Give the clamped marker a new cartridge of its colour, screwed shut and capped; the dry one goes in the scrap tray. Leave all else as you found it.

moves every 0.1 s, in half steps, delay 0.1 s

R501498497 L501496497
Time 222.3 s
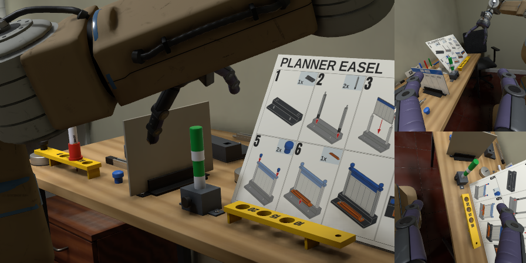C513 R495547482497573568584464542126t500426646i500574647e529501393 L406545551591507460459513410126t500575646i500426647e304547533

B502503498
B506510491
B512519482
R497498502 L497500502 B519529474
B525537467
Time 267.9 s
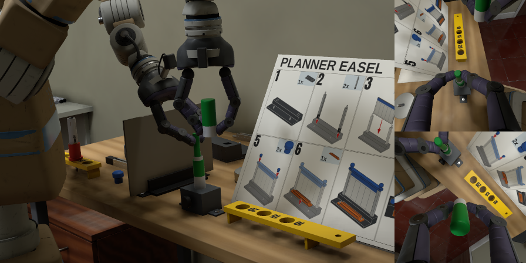C513 R500560507500600500599500487015t500483645i500515645e486466456 L492571533549569447423506437004t500507645i500487646e448495618

L496530500
L496520500
Lt500467476i500548462
hold
hold
L496516500
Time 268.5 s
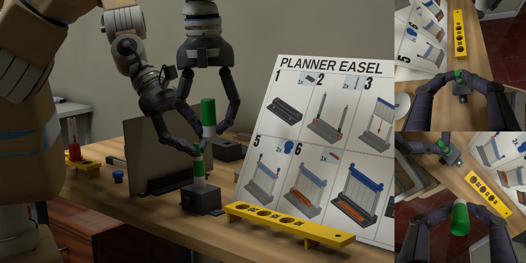C513 R500560507500600500599500487015t500483645i500515645e486466456 L492575533549569447423506437004t500507644i500486646e449498618

L496518500
hold
L497520502
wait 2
L497514502t500482490i500529485
L497508502t500499500i500501500
L496504500t500502500i500499500
L494498501t500504500i500497500
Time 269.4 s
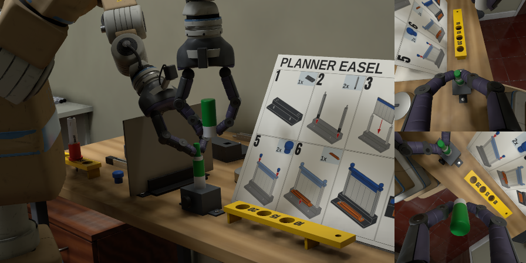C513 R500560507500600500599500487015t500483645i500515645e486466456 L492575534549570447423506437007t500508645i500484646e449498618

L490482506500500500500t500513500i500491500
R495496503500498500500 L484464517t500521501i500485500
R493498516500490500500 L476448538t500516501i500488500
R489500532500480500500 L473438559i500495500e440456555
R483502557502468499500 L471438576e422462568
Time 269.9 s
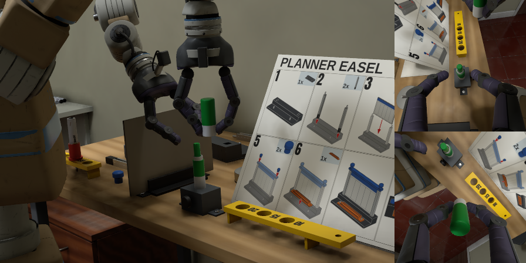C513 R499560509500600500600500492015t500483645i500515645e485466458 L489567539549570448423506437040t500528646i500471646e444493623

R480502578502456499500 L473440587e410476576
R479506585500454500500 L476442592i500501500e401488576
R481510580500460500500 L479446588
R485522563502474499500 L481454572
R488528545502490499500 L485466552
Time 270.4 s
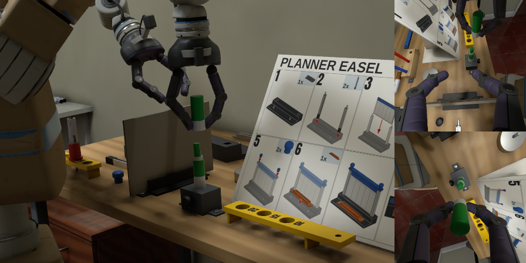C513 R495562530500600499596501528015t500483645i500515645e483468476 L482552563549570447423506437040t500528646i500472646e420487642

R494524520 L494480525
R498516504502500499500 L499492505
R500508496
hold
hold
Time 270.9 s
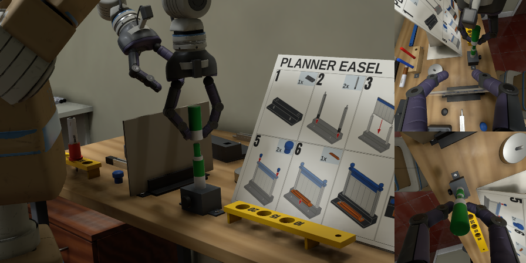C513 R493567534500600500595500530015t500483645i500515645e483472482 L481549568548570447423506437040t500528646i500472646e412488646

hold
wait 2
L501498497
R500498496 L502498496
L501496495
hold
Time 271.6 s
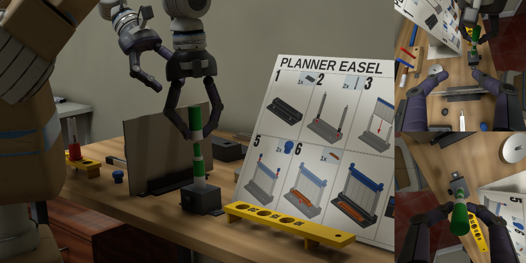C513 R494567534500600500595500530015t500483645i500515645e483472482 L481549568548570448423506437040t500528646i500472646e412488646

hold
R498504497 L499498498
R496510498
R496514498
R498516497
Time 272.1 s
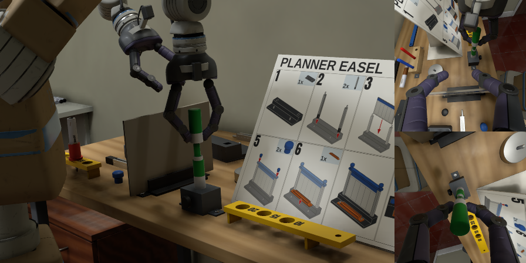C513 R493569534500600500595500530015t500483645i500515645e484472482 L481549568548570448423506437040t500528646i500472646e412488646

R498514497
R498510497
R499506498
hold
hold
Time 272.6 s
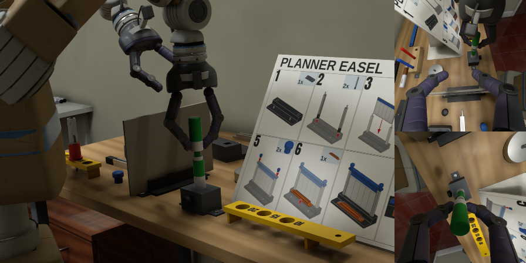C513 R493572534500600500595500530015t500483645i500515645e485474483 L481549568548570448423506437040t500528646i500472646e412488646

hold
R500504496
R500510496
R501510497
R501508497
R498508497
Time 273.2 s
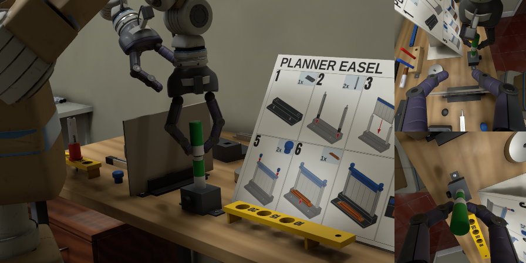C513 R494575534500600500595500530015t500483645i500515645e486475484 L481549568548570448423506437040t500528646i500472646e412488646

R498508497
hold
hold
R498502497500546500500
R498502497500592500500
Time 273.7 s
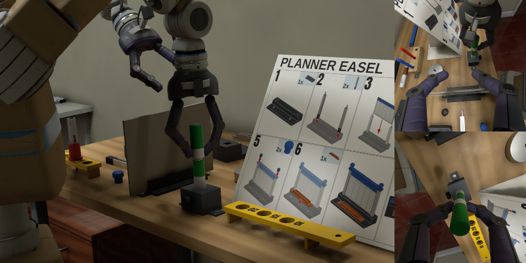C513 R494576534500600500597500526015t500483645i500515645e486476484 L481549568548570448423506437040t500528646i500472646e412488646

R498502497500608500500
R498502497500610500500
R498502497500614500500
R498502497500612500500
R498502497500612500500
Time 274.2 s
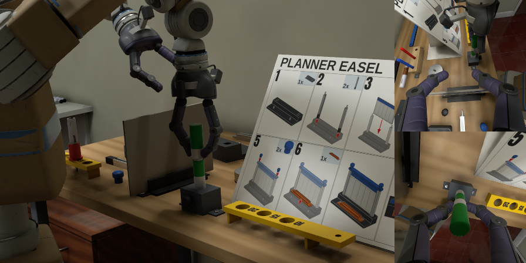C513 R494576534500600500573500432015t500483645i500515645e491481483 L481549568548570448423506437040t500528646i500472646e412488646

R499502498500612500500t500534480i500453463e512518500
R499502498500612500500
R499502498500612500500
R499502498500612500500
R499502498500614500500
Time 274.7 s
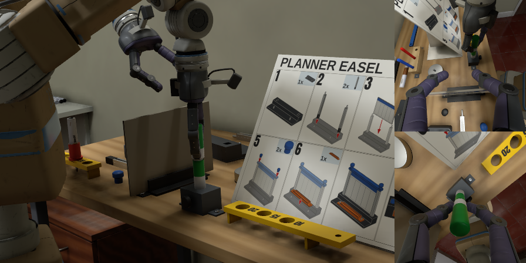C513 R494576534499600500479500402015t500483645i500515645e495486482 L481549568548570448423506437040t500528646i500472646e412488646

R499502498500614500500e508516502
R499502498499610498500e500504504
R501502497499612498500e500504504
R501502497500612500500e501502502
R501502497500614500500
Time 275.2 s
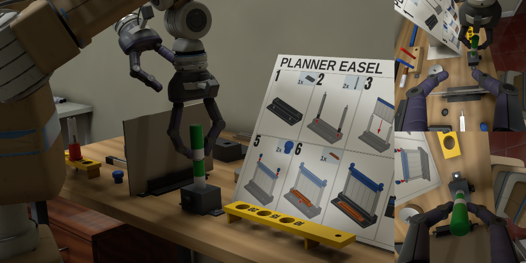C513 R493576534500600500405500469015t500483645i500515645e496488482 L481549568548570448423506437040t500528646i500472646e412488646

R501502497500612500500e501504502
R501502497500612500500
R500502496500612500500e498498501
R500502496502614499500
R500502496502614499500e498498501
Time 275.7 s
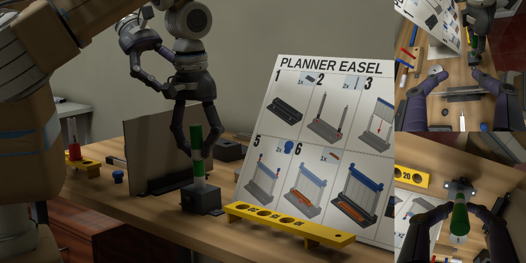C513 R493576534500600500425500566015t500483645i500515645e496489482 L481549568548570448423506437040t500528646i500472646e412488646

R501502497500612500500
R500502496500612500500e500504504
R500502496501614502500e501502502
R500502496501614502500
R500502496500612500500e501506502
